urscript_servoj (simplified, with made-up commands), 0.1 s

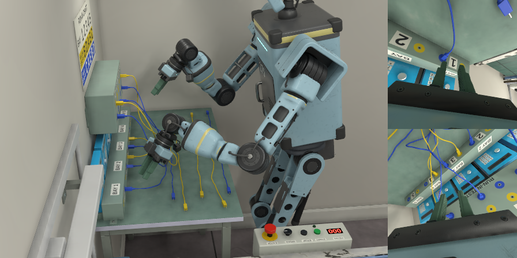R joints 46 -5 -27 112 -3 -111 51, 513 -73 280, 62 5 -78, 31 90 30, 26. L joints 43 23 -39 93 5 -87 60, 568 248 99, 56 27 -78, -42 91 1, 26. Torso joints 511. Base. Camera 489 1644 982, -6 -89 -46, -100 8 -2
right: servoj([0.8048, -0.0877, -0.4636, 1.9465, -0.0456, -1.9398, 0.8871])
right: rq_move(195)
left: servoj([0.7475, 0.4063, -0.6883, 1.6195, 0.0852, -1.5115, 1.0450])
left: rq_move(195)
set_torso([0.511])
set_base([0.000, 0.000, 0.0000])

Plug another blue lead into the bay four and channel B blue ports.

right: servoj([0.7052, -0.0127, -0.4167, 2.0422, -0.1278, -1.9487, 0.9587])
left: servoj([0.6969, 0.3672, -0.6627, 1.6695, -0.0318, -1.5961, 1.2328])
set_base([0.000, 0.000, -0.0001])
